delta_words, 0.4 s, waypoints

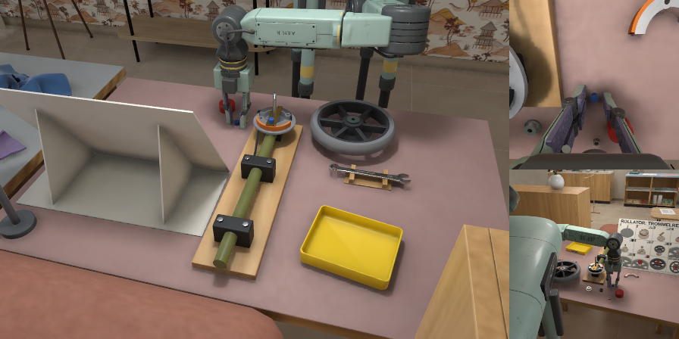R -63 639 926, 0 100 0, -97 0 26, 26. Base. Camera 1459, -2 66 75, 100 3 0

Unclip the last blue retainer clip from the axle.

R right 18 up 117 near 23 tipaway 0 B500500500
